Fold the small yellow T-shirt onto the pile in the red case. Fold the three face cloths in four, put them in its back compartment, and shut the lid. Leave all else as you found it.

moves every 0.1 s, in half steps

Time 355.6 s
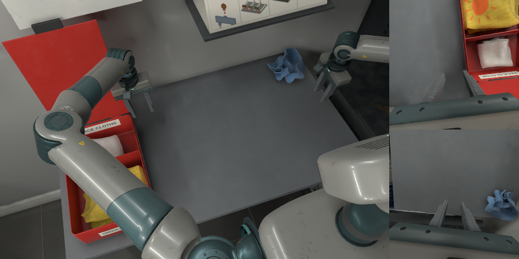C557 R608752449498600508471491595040e679665397 L441740425507600502405508469057e419651342

R466502536514514496500 L539486483498476480500
R457504543517518493500 L546484479497470476500
R452504548521520494500 L552484474496466472500
R451504550521522492500 L554484475497464470500
R453502550521522492500 L556484475497464470500
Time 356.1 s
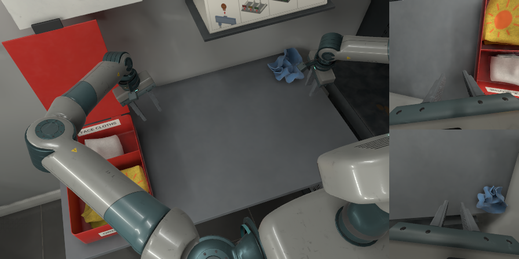C557 R599753458504598520482481597037e669666404 L451738421523597503417522449054e416652337

R456504549521522492496 L554484475497464470500
R460504548521522492500 L554486475497464470497
R463504545521522492500 L550488474497464470500
R463504545521522492500 L548490473497464470500
R466504542521520492497e430508524 L548490475497464468500e477516459
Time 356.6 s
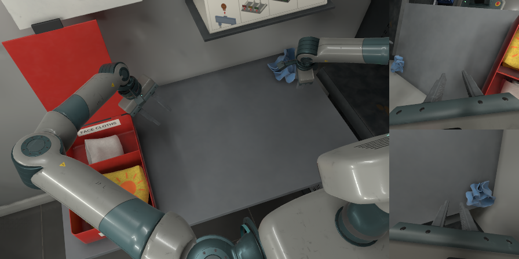C557 R591754469514594532497468595033e655669410 L462735416542590510440536429051e410655329

R469504541521520494500 L546490474495466469500
R471504539519518493500 L544492474493468469500
R472506537514514496500 L544492472487472467497
R472508535512510495500 L542494471483474466496
R473508534509508497500 L541496469480476464500
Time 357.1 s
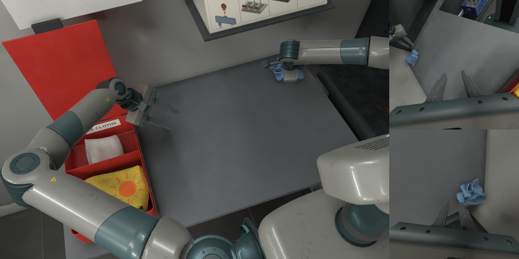C557 R585756477522589540506457590030e642671414 L470734411557580516465542416047e406659321

R473508534509508497497 L541498469480476464500
R474508532507506498500 L541498469480478464500
R474506532507506498500 L541500469480478464500
R476508530509506499500 L539500470480478464497
R476508530509508499500 L539502470480478464500
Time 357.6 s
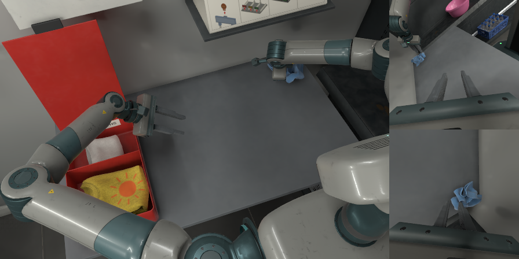C557 R578758485527585544510452587027e631673416 L479734405575564517493533406044e403667315

R479510527509508499500 L536504471480476464500
R481510528507508498500 L536506471480476464500
R482510526507506498500 L534506471480476464500
R484510526508506496497 L534508471480478464497
R485512522509506497500 L532508472480478464500
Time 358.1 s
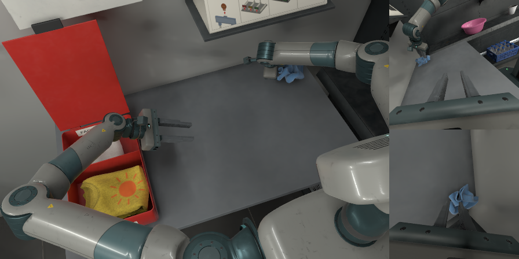C557 R573761491531583547514447584024e621677416 L487736399586546522517516403041e402675308

R487512521509508499500 L530510471481478465500e499542470
R490510518507506498500 L522510475484480472500
R494506513504504499500 L517508480488486479500
R498502508 L512504489493492487500
R501500503
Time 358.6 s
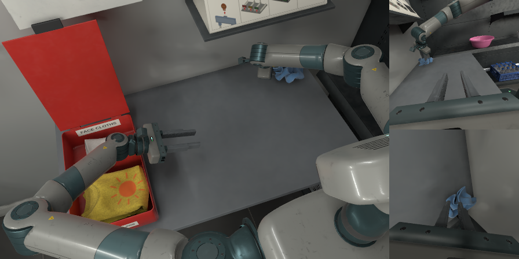C557 R571763495534580549517443581024e613679416 L491738394590532529531501405041e401682302

hold
hold
hold
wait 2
R506498500 L506496500
hold
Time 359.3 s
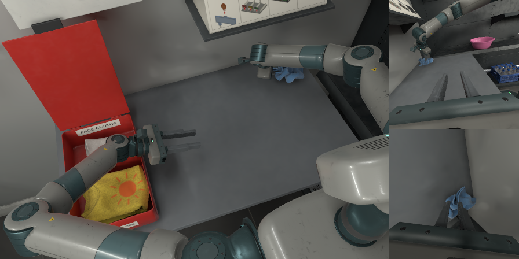C557 R571763495534580549517443581024e614680416 L491738394590531530531500405041e401683302

hold
hold
hold
R504504501501502498500
R507512504501502496496
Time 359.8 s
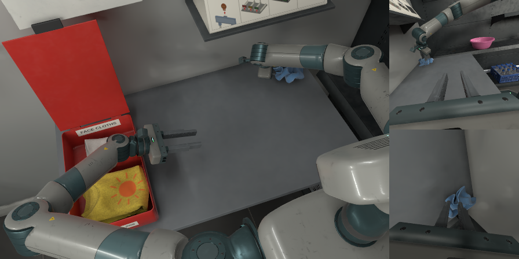C557 R572764496535580549517443581024e614680416 L492738394590531530531500405041e401682302

R512520510499504496500
R514526515500504494494
R516528517498506493500
R516530517498506493500
R516528517500504494500
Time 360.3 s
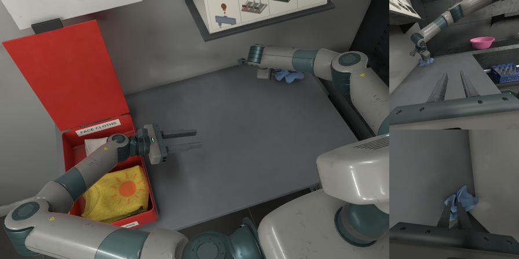C557 R574770500541579546517444581018e606684414 L492738394590531530531500405041e401682302

R516530515499502496500
R518530516
R519528519501502498497
R520528517
R519528514502500501500
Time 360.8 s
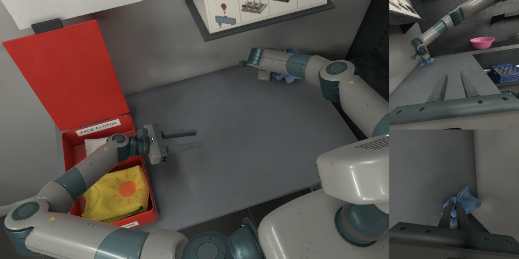C557 R577776503543578546517444581015e599690411 L492738394590531530531500405041e401682302

R517522512
R514516509
R510508503
hold
hold
R503498497
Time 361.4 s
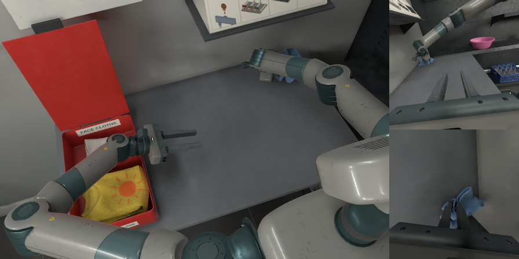C557 R579780505542578546517443580015e597693410 L492738394590531530531500405041e401682302

hold
hold
R503496497500500500493
R503496497500500500493
R503496497500500500493
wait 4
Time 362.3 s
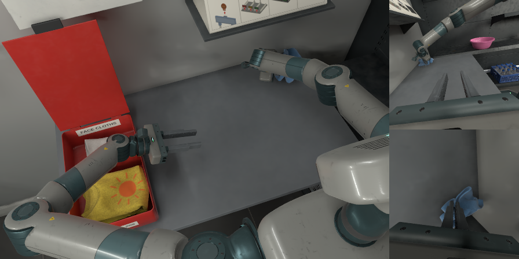C557 R579780506543578546517443580006e596693410 L492738394590531530531500405041e401682302

R501498496500500500495
hold
hold
hold
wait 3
R504496495
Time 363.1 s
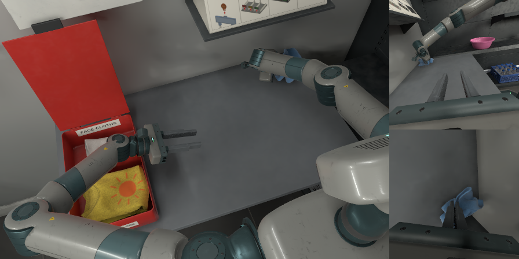C557 R579780506543578546517443580003e596693410 L492738394590531530531500405041e401682302

hold
hold
hold
R499486483
R493472469
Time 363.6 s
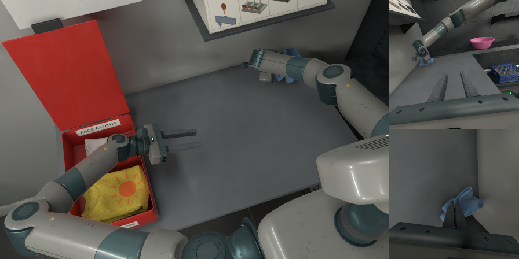C557 R579779504543578546517443580003e597693410 L491738394590531530531500405041e401682302

R486452450
R482442436497500501500
R481436427494494506500
R482436423488488511500
R484436422483484516500
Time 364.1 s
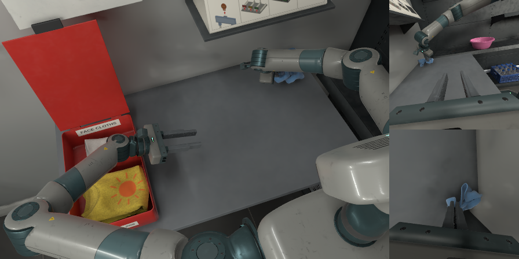C557 R575768493539580547515445582003e614682415 L492738394590531530531500405041e401683302

R487438419480482517500
R487438419480480519500
R488438417480478519500
R485436418480480519500
R484436417480480519500
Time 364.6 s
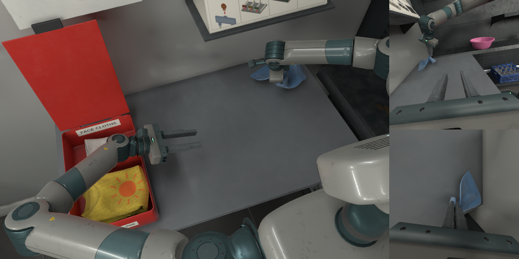C557 R571754474520590539508459591003e633672416 L492738394590531530531500405041e401683302

R479436420479480521500
R477436420480480523500
R477436420480480523500
R477434420482480524500
R475432419480480523500e548472488
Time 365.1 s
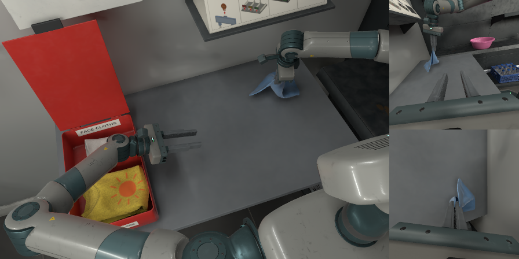C557 R566740457500596529500471596003e646666413 L492738394590531530531500405041e401683302

R475432419480482523500
R472430422480482523500
R470430422482480524500
R469430424482480524500
R469428424482480524500
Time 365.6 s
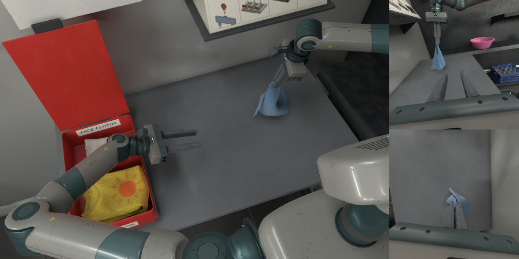C557 R560726441480597515491483598003e656661410 L492738394590531530531500405041e401683302

R469428425481482519500
R468426427483484516500
R467426429486484512500
R467426431486484512500
R464426432486484512500e491476503
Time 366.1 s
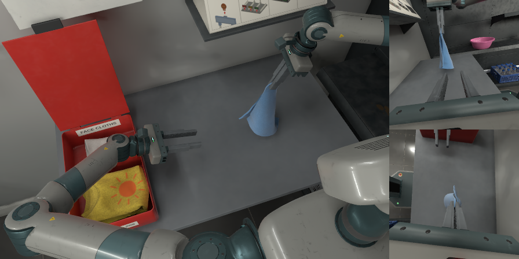C557 R553710426469595502481492598003e658657409 L492738394590531530531500405041e401683302

R464424432486484512500e486472504
R464424432486484512500
R464424434486484512500
R469438444488488511500
R477452459491490508500
